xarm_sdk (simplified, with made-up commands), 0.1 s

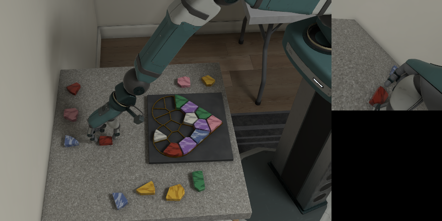R 709 -112 28, 0 3 -100, 97 -23 0, 28, tips 15 17 124, 15 76 125, 6 44 74. Base. Camera 830 651 1063, -25 -59 -77, -92 39 0
arm.set_servo_cartesian([708.6, -112.0, 28.3, -179.8, -1.4, 76.8])
arm.set_gripper_position(245)
arm.move_thumb(15.4, 17.3, 124.0)
arm.move_index(15.1, 76.0, 125.1)
arm.move_middle(6.4, 44.0, 73.8)
base.move(0.0, 0.0, 0.0)

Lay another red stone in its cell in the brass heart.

arm.set_servo_cartesian([707.7, -111.5, 19.3, -179.8, -1.5, 76.8])
arm.set_gripper_position(205)
arm.move_thumb(15.3, 20.2, 124.0)
arm.move_index(15.2, 72.0, 125.1)
arm.move_middle(6.5, 43.4, 73.1)
base.move(0.2, 0.0, 0.0)
